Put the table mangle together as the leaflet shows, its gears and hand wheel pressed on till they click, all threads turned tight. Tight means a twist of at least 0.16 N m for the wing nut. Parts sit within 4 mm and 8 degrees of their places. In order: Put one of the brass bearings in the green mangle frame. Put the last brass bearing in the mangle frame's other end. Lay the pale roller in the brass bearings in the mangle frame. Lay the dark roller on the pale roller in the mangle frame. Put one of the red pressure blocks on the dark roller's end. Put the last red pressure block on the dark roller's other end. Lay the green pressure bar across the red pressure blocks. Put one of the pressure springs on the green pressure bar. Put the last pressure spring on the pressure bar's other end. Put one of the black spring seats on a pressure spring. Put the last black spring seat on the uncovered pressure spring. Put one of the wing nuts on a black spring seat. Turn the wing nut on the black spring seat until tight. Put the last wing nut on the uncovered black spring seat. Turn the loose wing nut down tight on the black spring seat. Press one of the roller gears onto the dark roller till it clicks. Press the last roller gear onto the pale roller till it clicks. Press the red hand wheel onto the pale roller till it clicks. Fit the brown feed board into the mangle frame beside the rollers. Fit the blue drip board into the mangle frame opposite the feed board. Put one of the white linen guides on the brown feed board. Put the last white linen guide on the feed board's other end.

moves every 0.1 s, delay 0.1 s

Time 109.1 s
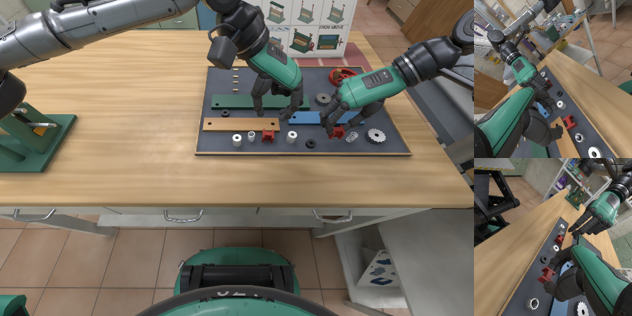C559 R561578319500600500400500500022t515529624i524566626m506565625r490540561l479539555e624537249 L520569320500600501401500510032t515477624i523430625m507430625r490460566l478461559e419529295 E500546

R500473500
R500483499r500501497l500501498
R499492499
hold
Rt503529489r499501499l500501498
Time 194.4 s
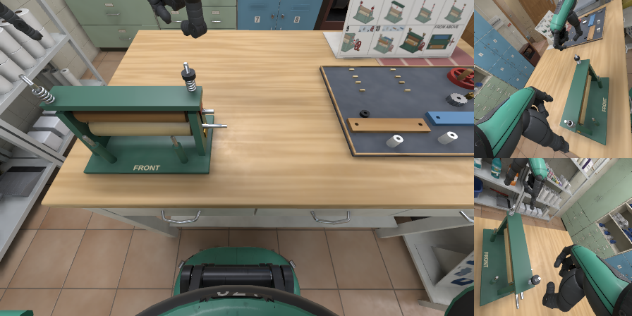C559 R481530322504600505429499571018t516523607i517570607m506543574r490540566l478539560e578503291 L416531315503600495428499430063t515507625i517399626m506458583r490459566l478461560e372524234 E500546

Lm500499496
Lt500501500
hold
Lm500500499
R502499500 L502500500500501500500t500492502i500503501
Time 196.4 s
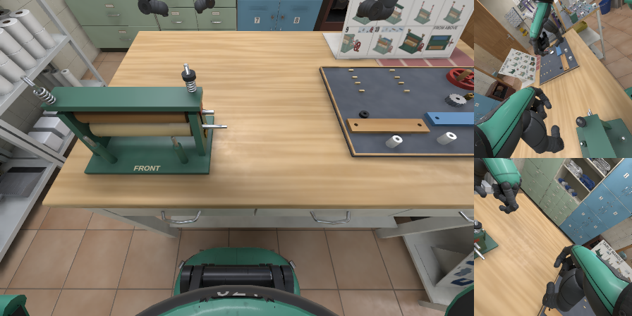C559 R540525322500600501481499598018t516523607i517570607m506543574r490540566l479539560e615510263 L483530332500600497403499476022t516479606i517428607m506457573r490460565l479461559e403525287 E500546

R503499500500501500500 L551516512502511500500t500501500i500502500
L546523511502510500500t501499500i500500501
L540530510501509499500e529509511
R500500500 L529540508501506499500t500499500i500499500e518515506
L520548506501504499500e509522502
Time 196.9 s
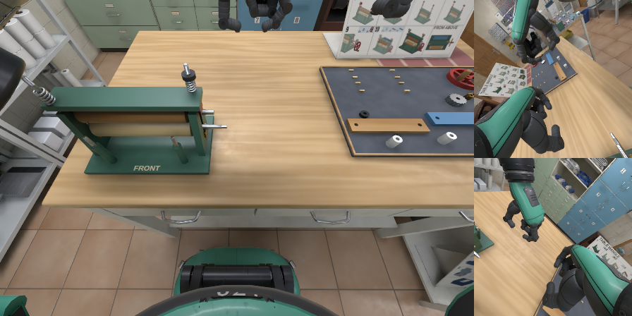C559 R542524322500600500483500599018t516523607i517570607m506543574r490540566l479539560e616510262 L509540337500600499400500495020t517478606i517429608m506457574r490460566l479461560e423527297 E500546

L514549504501503499500e505523500
L512545503500503499500e504521499
L509533503
L507523502501501499500
L503512500
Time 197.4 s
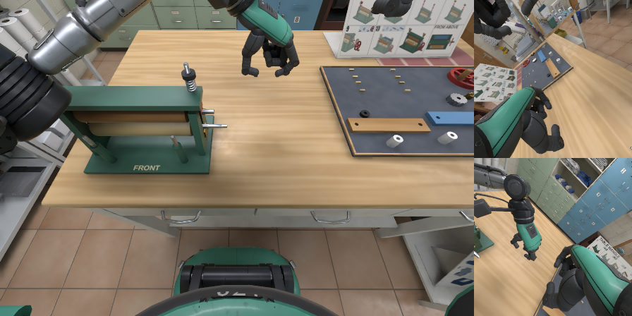C559 R543524322500600500483500599018t516523607i517570607m506543574r490540566l479539560e617510262 L517563339500600499400500501020t517478606i517429608m506457574r490460566l479461560e428537297 E500546

L501504499
L500500500500500500500
hold
hold
hold
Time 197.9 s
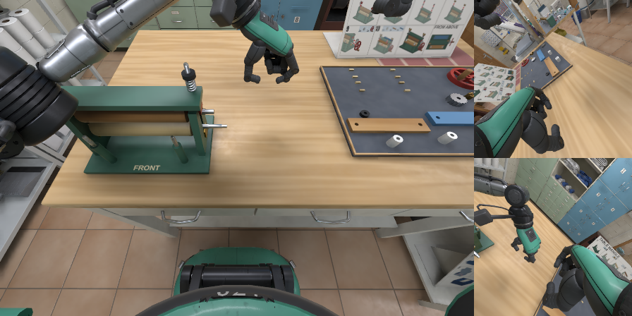C559 R543524322500600500483500599018t516523607i517570607m506543574r490540566l479539560e617510262 L518566340501600500400501502020t517478606i517429608m506457574r490460566l479461560e428539297 E500546

B500495500
B500486500
B500475501
B499466501
B499457500
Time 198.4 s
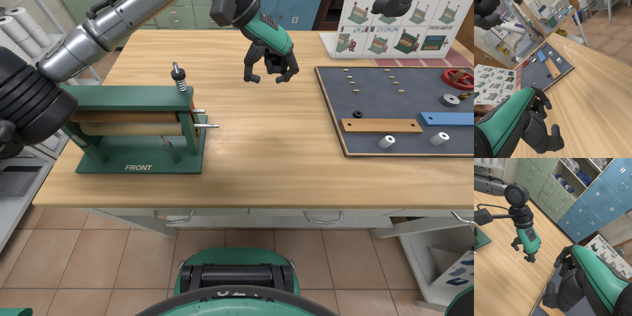C559 R543524322500600500483500599018t516523607i517570607m506543574r490540566l479539560e615510262 L518566340501600500400501502020t517478606i517429608m506457574r490460566l479461560e427539297 E500546

B499450500
B499445501
L501500500 B499441501
B499439501
B499438501
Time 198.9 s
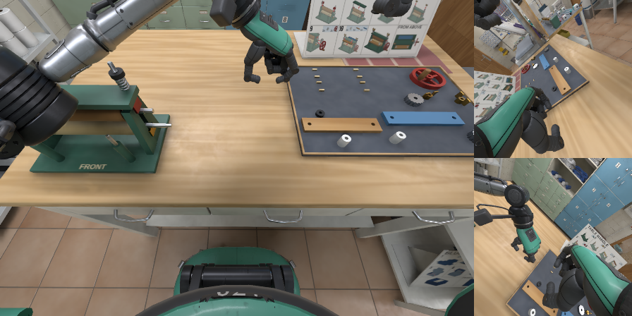C559 R543524322500600500483500599018t516523607i517570607m506543574r490540566l479539560e614510262 L518566340501600500400501502020t517478606i517429608m506457574r490460566l479461560e425539297 E500546

B499440501
B500444501
B499450501
B499457501
B499465500
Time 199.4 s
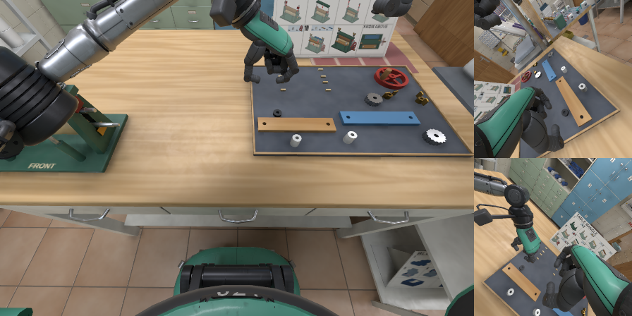C560 R543524322499600500483500599018t516523607i517570607m506543574r490540566l479539560e614510262 L518566340500600499400500502020t517478606i517429608m506457574r490460566l479461560e425538297 E500546

B500475500
B500485500
hold
hold
hold
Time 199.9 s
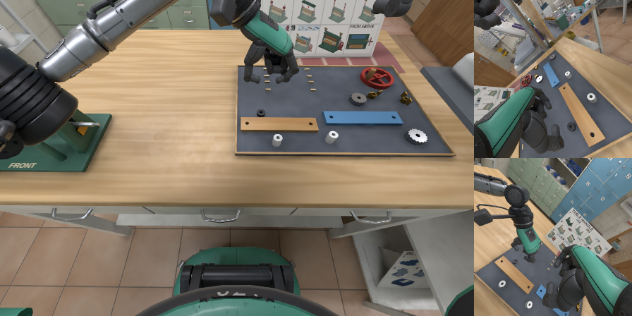C559 R543524322499600500483500599018t516523607i517570607m506543574r490540566l479539560e616510262 L518566340500600500400500502020t517478606i517429608m506457574r490460566l479461560e428538297 E500546

hold
hold
hold
hold
hold
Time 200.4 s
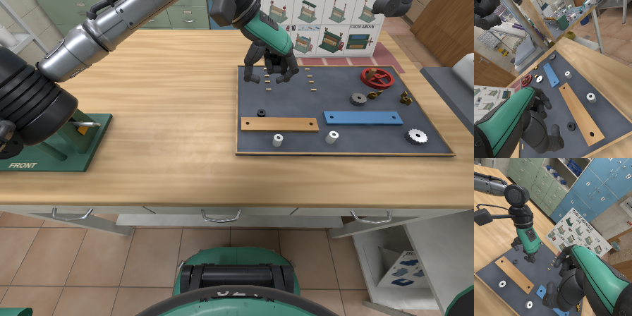C559 R543524322500600500483500599018t516523607i517570607m506543574r490540566l479539560e616510262 L518566340501600500400501502020t517478606i517429608m506457574r490460566l479461560e428539297 E500546

hold
hold
L500510501
L500521503501500500500
L500531505
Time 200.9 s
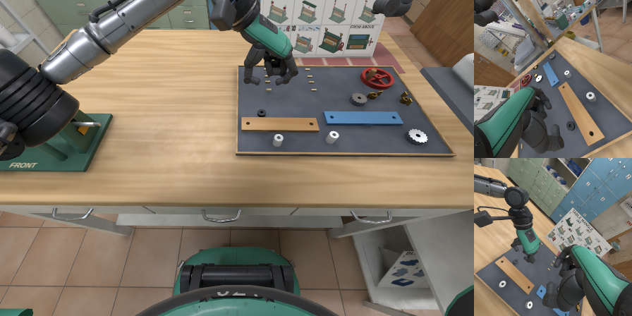C559 R543524322500600500483500599018t516523607i517570607m506543574r490540566l479539560e616510262 L518569340501600500400501502020t517478606i517429608m506457574r490460566l479461560e428539297 E500546

L501534506502500500500
L501534504
L501530503
L500525502
L500521501
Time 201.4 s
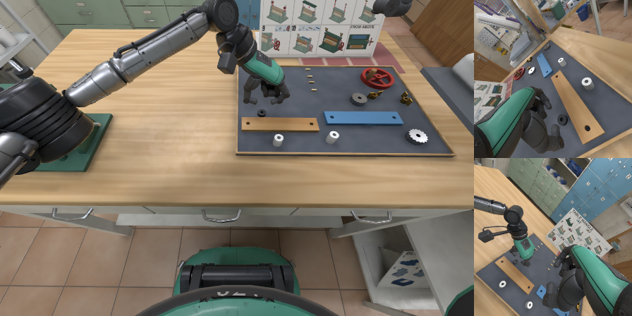C559 R543524322500600500483500599018t516523607i517570607m506543574r490540566l479539560e617510262 L518586342500600501400500502020t517478606i517429608m506457574r490460566l479461560e429547295 E500546

L500518500e499505498
L500515500
L500509500
hold
hold
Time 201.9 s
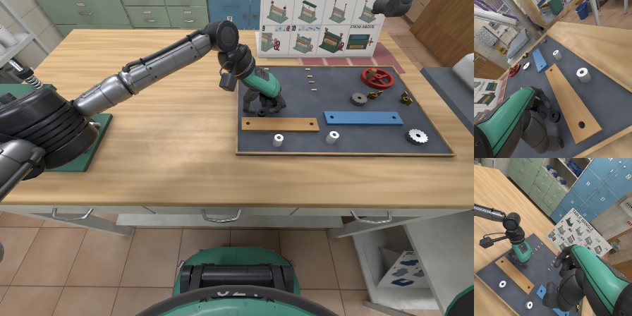C559 R543524322500600500483500599018t516523607i517570607m506543574r490540566l479539560e617510262 L518593342500600502400500502020t517478606i517429608m506457574r490460566l479461560e429550294 E500546

hold
L499500498
L499500497500500499500
L499500498
hold
hold
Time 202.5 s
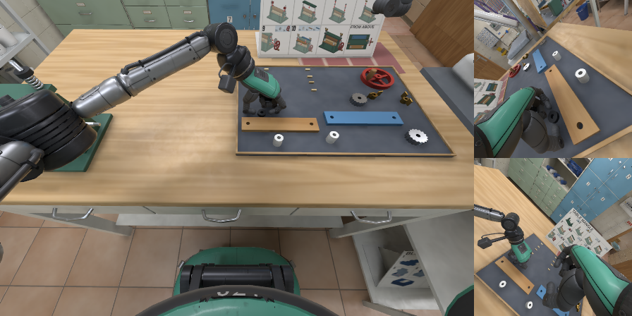C559 R543524322500600500483500599018t516523607i517570607m506543574r490540566l479539560e617510262 L518594342501600502400501502020t517478606i517429607m506457574r490460566l479461560e428551294 E500546

Lt500498500i500502500
Lt501495500i501505500
hold
Li500505500
Lt500498500i500505500
hold
Lt500498500i501505500
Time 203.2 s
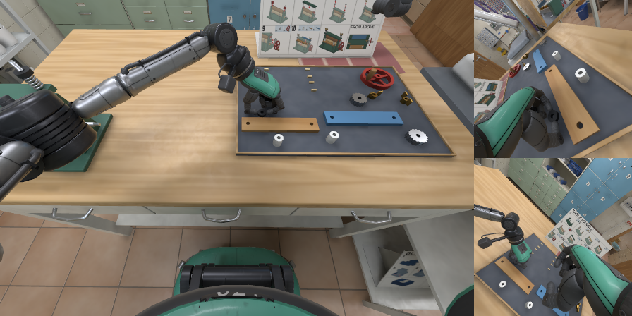C559 R543524322500600500483500599018t516523607i517570607m506543574r490540566l479539560e617510262 L518594342501600502400501502012t518473606i517435607m506457574r490460566l479461560e428551294 E500546

Lt500500499i500501499r500500499
Lt500498498i500503498m500500497r500500497l500500498
Lt500495498i500504498
L500498500i501504498m500500497r500500497l501500497
L500487499t501495499i501506498m500500497r500500497
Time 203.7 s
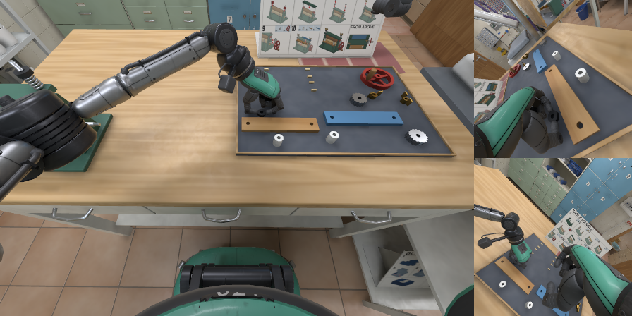C559 R543524322500600500483500599018t516523607i517570607m506543574r490540566l479539560e617510262 L518594342501600502400501502010t517472605i518437607m506457572r490460564l479461558e428551294 E500546

L499475499t501497499i501505499m500500497r500500497l501500497
L497462499t500499500i500503500m500500497r500500497
L492456499500498501500m500500497l500500498
L477459497500493501500r500499498l500499499e477482498
L462467494500488500500i501504498m500499499e461486490
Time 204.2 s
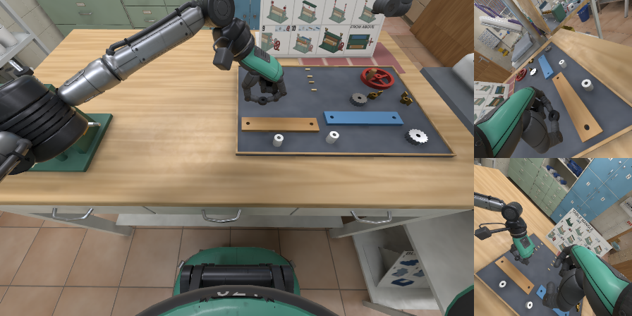C559 R543524322500600500483500599018t516523607i517570607m506543574r490540566l479539560e617510262 L517579342501600502400501501009t518471606i518436608m506457568r490460560l479461554e426545295 E500546

L451473492499485500500t500499499l500499500e454490483
L448475492499484500500t500498499i501505498m500499499r500499499l500499499e455491479
L448477492499484500500i501505498e456491476
L448477492499485500500t500497498i501506497m500500498r499499498l500499498e459490474
L448477492499485500500t500496498m500500498e462489471
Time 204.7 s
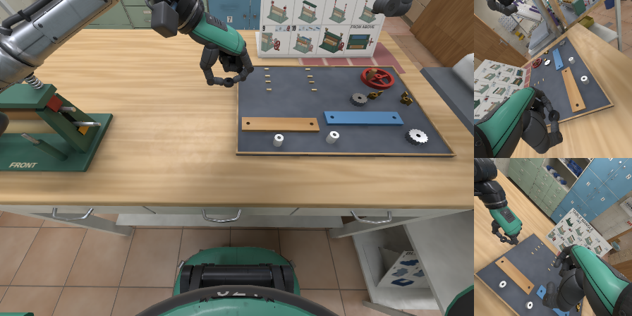C559 R543524322500600500483500599018t516523607i517570607m506543574r490540566l479539560e617510262 L493564338501600502403501475010t518471607i518437608m506455566r490458559l479459553e404539286 E500546

L448476492499484500500t500495498i501507497m500500498r500499498
L448477492499484500500l500500499
L448477492499484501500m500500499r500499499
L448477493500484501500
L448477492500485500500
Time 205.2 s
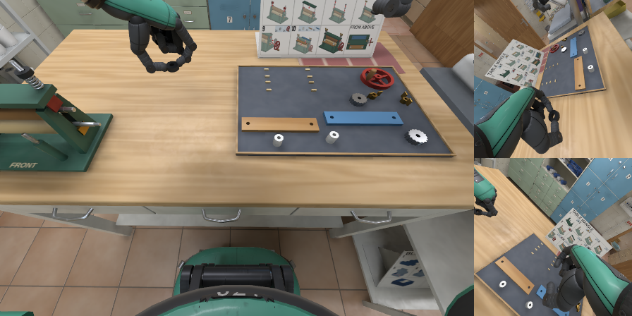C559 R543524322500600500483500599018t516523607i517570607m506543574r490540566l479539560e617510262 L466552334501600502414501449009t518471607i518437608m506455564r490457556l478458551e386534270 E500546

L448478492499485500500
L447479492499484500500
L447480492499484500500
L447482492499484500500t500497498i501506497
L446486492499484500500i501505498
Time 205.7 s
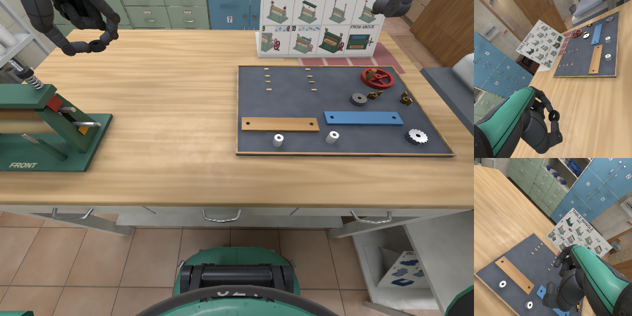C559 R543524322500600500483500599018t516523607i517570607m506543574r490540566l479539560e617510262 L438541331501600502432502426009t518471607i518437608m506455563r490457556l478458551e376528252 E500546

L445489492500483501500i501506497
L444491492500483501500t500499499i501504498
L444493492500483500500m500500501r500500501l501500501
L444495492500483500500m500500502r500501502l501501502
L445495492499483500500m500500503
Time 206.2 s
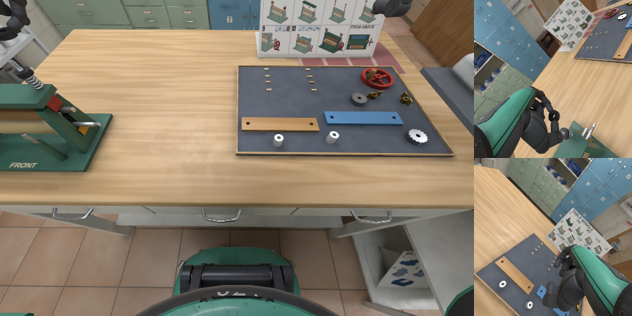C559 R543524322500600500483500599018t516523607i517570607m506543574r490540566l479539560e617510262 L409535327500600501458501409010t518471606i518437608m506455563r490457556l478458551e372524234 E500546

L444495492499483500500t500499499r500501502e499497480
L444496492500483500500l500500501e500499483
L444496492500483500500
L444496491500483501500t500498499
L444496492500483501500t500499499
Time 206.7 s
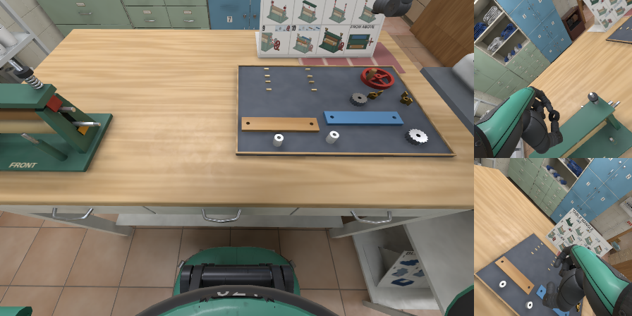C559 R543524322500600500483500599018t516523607i517570607m506543574r490540566l479539560e617510262 L379533322501600501488501401010t518471606i518437608m506455566r490458559l478459554e371522223 E500546

L445496492500483500500t500498499r500500499l500500499
L448496493500484500500i501505498m500500499
L454496493500485501500t500497499m500500498r500499498l500499498
L464497495500489501500t500496498i501506498m500500497
L475498497500492501500i501507497r500499498
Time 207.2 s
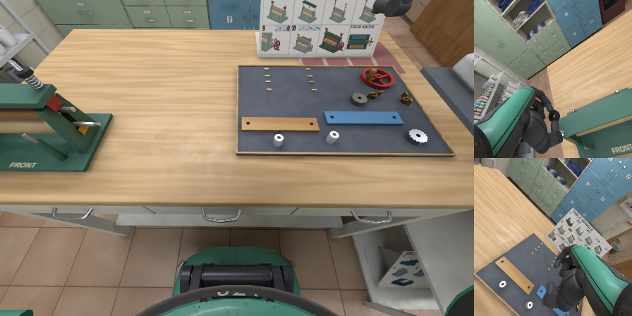C559 R543524322500600500483500599018t516523607i517570607m506543574r490540566l479539560e617510262 L351531318500600501517501402010t518471607i518437608m506455565r490458558l478459553e372521222 E500546

L488499499t500495498
Lt500498499i501505498
L500500500500500500500t500499499i500503499m500500501
Lm500500502r500500501l501501501
Lm500500503r500501502l501501502
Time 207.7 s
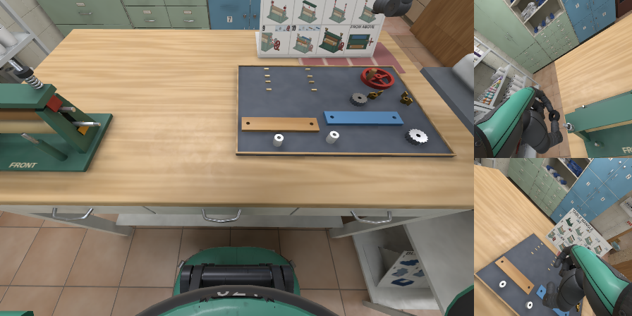C559 R543524322500600500483500599018t516523607i517570607m506543574r490540566l479539560e617510262 L344530317500600501524501403010t518471607i518437608m506455563r490457556l478458551e372521223 E500546

L500501500
L499507498
L498514497501500501500
L497519497
L496520496501500501500
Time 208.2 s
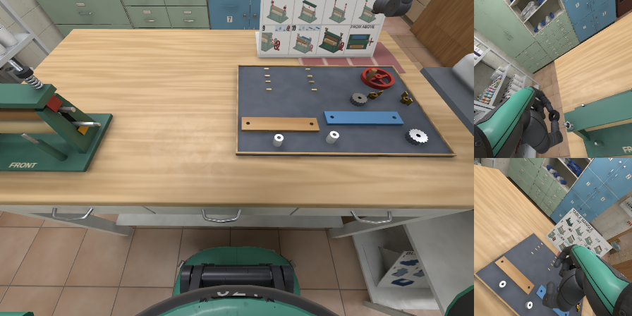C559 R543524322500600500483500599018t516523607i517570607m506543574r490540566l479539560e617510262 L344533317500600501524501403010t518471606i518437608m506455566r490458558l479459553e372521220 E500546

L497517497501499501500
L498513498
L499507499501500500500
hold
hold
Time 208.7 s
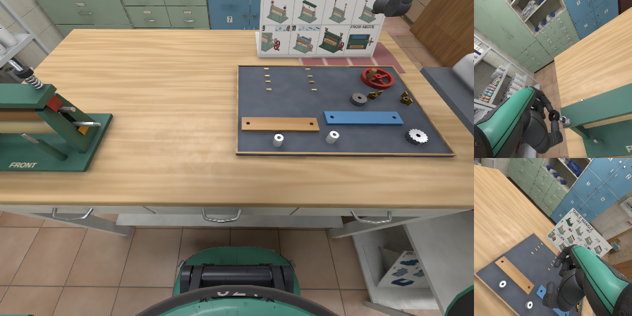C559 R543524322500600500483500599018t516523607i517570607m506543574r490540566l479539560e617510262 L342541316498600503525503403010t518471606i518437608m506455566r490458558l479459553e373520215 E500546

hold
L501502499501500500500
L501505499
L501506499501500499500
L500506500
L500504500
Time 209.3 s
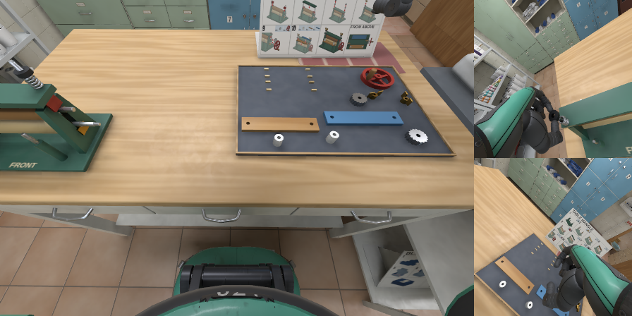C559 R543524322500600500483500599018t516523607i517570607m506543574r490540566l479539560e617510262 L342543316498600504525505403010t518471606i518437608m506455566r490458558l479459553e373519213 E500546

hold
hold
hold
hold
L500505500
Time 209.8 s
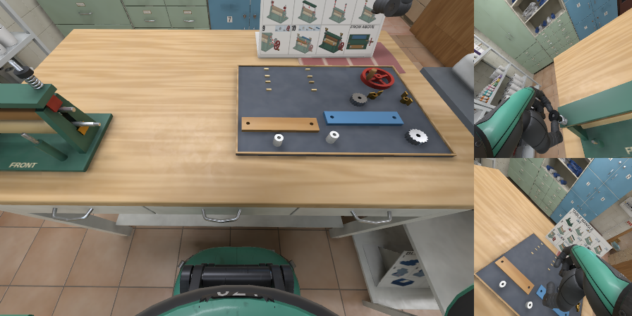C559 R543524322500600500483500599018t516523607i517570607m506543574r490540566l479539560e617510262 L342544316499600504525505403010t518471606i518436608m506455566r490458558l479459553e373519213 E500546

L500510500
L500511499t499500500i501504498m500501501r500500501e500503497
L500509500
L500505500
hold
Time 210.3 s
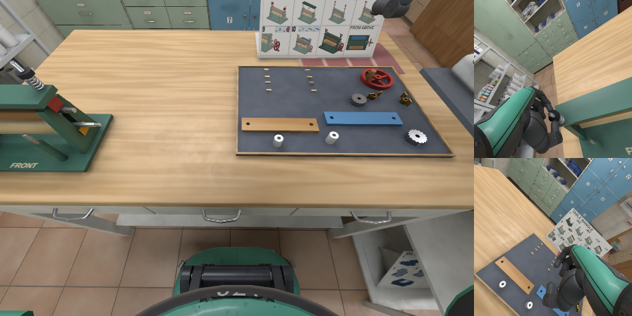C559 R543525322500600500483500599018t516523607i517570607m506543574r490540566l479539560e617510262 L342549316499600504524505403010t517471607i518437608m506456567r490458559l479459553e373520212 E500546

hold
Li500503499
L500500499i500501500
Lt500501500i500499500
Lt500502500i500499500
